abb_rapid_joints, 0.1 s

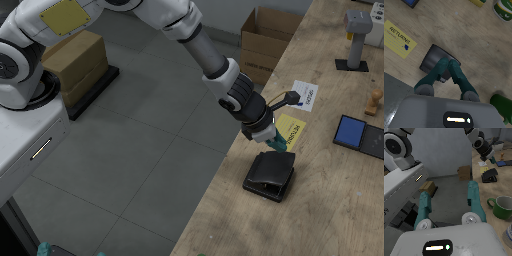R joints 19 42 7 112 -121 -95 -155, 375 -78 302, -27 96 -7, 96 27 0, 72. L joints 23 49 -2 98 -33 -5 -148, 560 393 153, 56 21 -80, 37 -93 1, 0. Torso joints 863. Camera 650 -232 864, -30 60 -74, 89 45 -1
T_ROB_R: MoveAbsJ [19.3,41.7,6.8,112.3,-120.6,-95.4,-155.2], vmax, fine, tool0;
T_ROB_R: g_MoveTo 72.0;
T_ROB_L: MoveAbsJ [22.6,49.2,-1.6,97.9,-32.6,-4.7,-148.0], vmax, fine, tool0;
T_ROB_L: g_MoveTo 0.0;
Set_torso [863.0];

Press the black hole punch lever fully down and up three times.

T_ROB_L: MoveAbsJ [21.5,50.7,-2.3,96.1,-29.6,-3.2,-149.2], vmax, fine, tool0;
T_ROB_L: g_MoveTo 0.2;
